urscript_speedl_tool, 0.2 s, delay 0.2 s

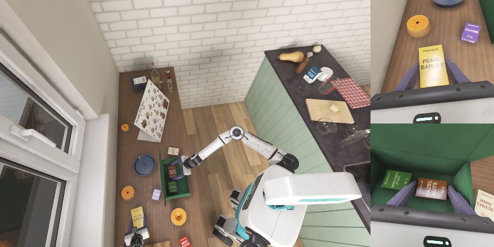R -89 1283 330, -64 76 -11, -17 0 99, 95. L -297 1282 33, -22 75 62, 95 1 32, 74. Base. Camera 1306, 0 87 50, 100 0 0

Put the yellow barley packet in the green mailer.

speedl(in_tool([0.042, 0.001, -0.098, 0.00, 0.00, 0.00]), a=5) # right
rq_move(66) # right
speedl(in_tool([0.056, 0.003, -0.085, 0.00, 0.00, 0.00]), a=5) # left
rq_move(115) # left
set_base([0.000, 0.000, 0.00])
